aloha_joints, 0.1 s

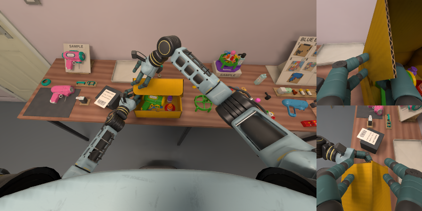R joints 53 6 -49 74 66 -76 47, 529 99 257, 5 62 -79, 100 -1 5, 59, tips 18 -38 131, 19 38 131, -19 38 131, -19 -41 131. L joints -8 15 -20 94 -37 -2 142, 543 126 132, 93 -33 -18, -32 -95 8, 0, tips 18 6 130, 19 -7 129, -19 -9 130, -19 4 130. Torso joints 806. Base. Head 0 60. Camera 121 1 709, 50 0 -87, 0 -100 0
[-0.147, 0.262, -0.354, 1.648, -0.641, -0.038, 2.485, 0.00, 0.018, 0.006, 0.130, 0.019, -0.007, 0.129, -0.019, -0.009, 0.130, -0.019, 0.004, 0.130, 0.921, 0.099, -0.861, 1.296, 1.144, -1.334, 0.826, 0.53, 0.018, -0.038, 0.131, 0.019, 0.038, 0.131, -0.019, 0.038, 0.131, -0.019, -0.041, 0.131, 0.806, 0.000, 0.000, 0.000, 0.001, 1.045]

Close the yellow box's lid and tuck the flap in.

[-0.144, 0.275, -0.364, 1.655, -0.630, -0.051, 2.493, 0.00, 0.019, -0.017, 0.116, 0.019, 0.019, 0.114, -0.019, 0.020, 0.112, -0.019, -0.025, 0.109, 0.914, 0.087, -0.866, 1.242, 1.138, -1.302, 0.781, 0.37, 0.018, -0.026, 0.131, 0.019, 0.026, 0.131, -0.019, 0.026, 0.131, -0.019, -0.030, 0.131, 0.806, 0.000, 0.000, 0.000, 0.002, 1.045]
